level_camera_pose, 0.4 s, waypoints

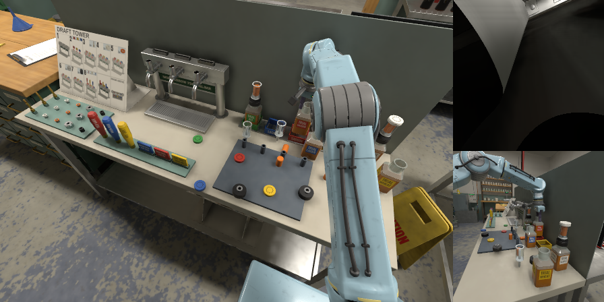R 280 498 634, 5 100 8, 84 1 -54, 37. Base. Camera 1472, 0 77 64, 100 0 0
R570624408505600508584501446037 B500500500

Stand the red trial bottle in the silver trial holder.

R570626408505600508584500446024
